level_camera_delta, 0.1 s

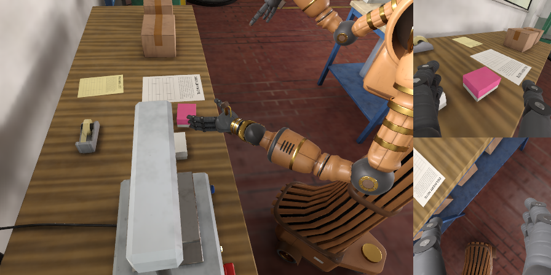R 277 542 1234, -40 91 10, 57 16 81, 126, tips 0 -75 145, 23 74 147, 0 74 147, -23 74 147. L 23 676 717, -73 20 66, 66 -7 75, 126, tips 0 76 145, 23 -74 147, 0 -74 147, -23 -74 147. Camera 807, 3 76 65, 100 -4 0

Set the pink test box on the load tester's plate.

R500500500 L500506518503489506500
